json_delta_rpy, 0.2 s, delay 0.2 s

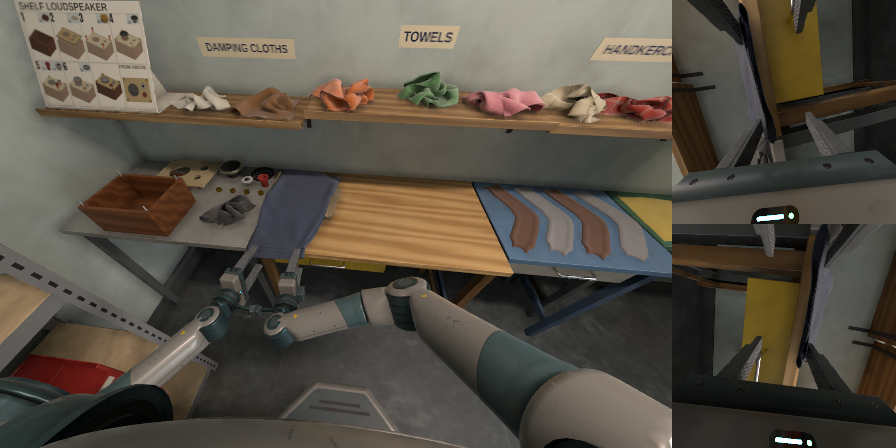R 555 189 750, 97 7 -25, 25 1 97, 80. L 553 341 752, 97 -7 -24, -24 2 -97, 80. Base. Camera 132 10 1433, 67 7 -74, 10 -100 0

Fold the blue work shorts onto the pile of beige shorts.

{"right": {"position": {"x": -1.0, "y": -0.2, "z": 6.1}, "rotation": {"roll": 0.4, "pitch": -2.7, "yaw": 0.2}, "grip": 0.44}, "left": {"position": {"x": 0.2, "y": 0.6, "z": 6.4}, "rotation": {"roll": -0.2, "pitch": -2.5, "yaw": -0.1}, "grip": 0.43}}
